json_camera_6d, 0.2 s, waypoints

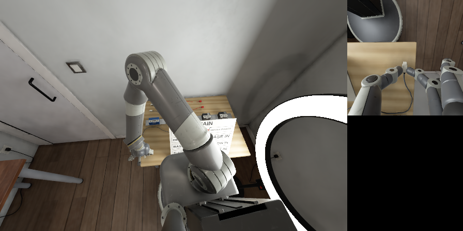R -206 273 891, 0 53 85, -100 3 -2, 7, tips 0 -18 175, 30 102 174, 0 13 177, -30 98 175. Base. Camera 940, 0 -53 -85
{"arm": {"position": [-0.206, 0.273, 0.891], "rotation": [0.037, 0.846, -0.532, -0.999, 0.031, -0.020], "gripper": 0.007, "thumb": [0.000, -0.018, 0.175], "index": [0.030, 0.102, 0.174], "middle": [0.000, 0.013, 0.177], "ring": [-0.030, 0.098, 0.175]}, "base": [0.000, 0.000, 0.000]}

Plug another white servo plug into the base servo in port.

{"arm": {"position": [-0.201, 0.260, 0.884], "rotation": [-0.047, 0.848, -0.528, -0.999, -0.041, 0.024], "gripper": 0.000, "thumb": [0.000, 0.000, 0.168], "index": [0.030, 0.108, 0.170], "middle": [0.000, -0.014, 0.164], "ring": [-0.030, 0.096, 0.175]}, "base": [0.000, 0.000, 0.000]}
